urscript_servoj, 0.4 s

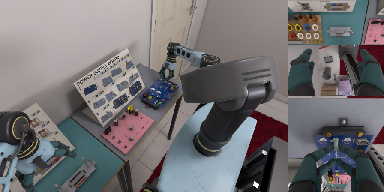R joints 73 66 -82 46 -73 87 -23, 469 -536 68, -2 32 -95, -100 -2 2, 10, tips 19 -13 131, 19 14 130, -19 6 128, -19 -6 128. L joints 126 69 -98 116 -67 107 -41, 384 281 319, 0 0 -100, 0 -100 0, 112, tips 19 66 131, 19 -66 131, -19 -66 131, -19 66 131. Torso joints 676. Base. Camera 70 247 814, 41 -55 -73, -79 -61 2
servoj([1.2744, 1.1538, -1.4383, 0.8080, -1.2667, 1.5270, -0.4045]) # right
rq_move(231) # right
set_thumb([0.019, -0.013, 0.131]) # right
set_index([0.019, 0.014, 0.130]) # right
set_middle([-0.019, 0.006, 0.128]) # right
set_ring([-0.019, -0.006, 0.128]) # right
servoj([2.2025, 1.2040, -1.7163, 2.0162, -1.1669, 1.8687, -0.7131]) # left
rq_move(0) # left
set_thumb([0.019, 0.066, 0.131]) # left
set_index([0.019, -0.066, 0.131]) # left
set_middle([-0.019, -0.066, 0.131]) # left
set_ring([-0.019, 0.066, 0.131]) # left
set_torso([0.676])
set_base([0.000, 0.000, 0.0000])

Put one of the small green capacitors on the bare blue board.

servoj([1.2703, 1.1504, -1.4398, 0.8104, -1.2703, 1.5164, -0.4003]) # right
rq_move(255) # right
set_thumb([0.019, -0.003, 0.127]) # right
set_index([0.019, -0.003, 0.123]) # right
set_middle([-0.019, -0.002, 0.124]) # right
set_ring([-0.019, 0.001, 0.124]) # right
set_base([0.000, 0.000, -0.0002])
